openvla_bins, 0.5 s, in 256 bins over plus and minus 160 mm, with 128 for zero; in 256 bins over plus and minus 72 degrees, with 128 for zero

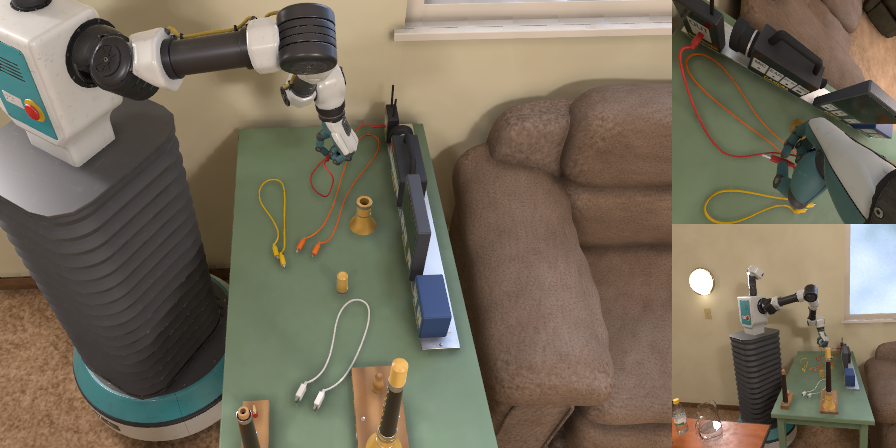R -21 -156 1482, -48 56 67, 86 45 23, 0, tips 18 35 106, 20 55 108, 7 45 63, -10 43 56, -22 42 51. Base. Camera 1922, 1 -65 -76

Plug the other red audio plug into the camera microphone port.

146 117 158 137 174 163 0 128 128 128 128 128 128 128 128 128 128 128 128 128 128 128 128 128 128
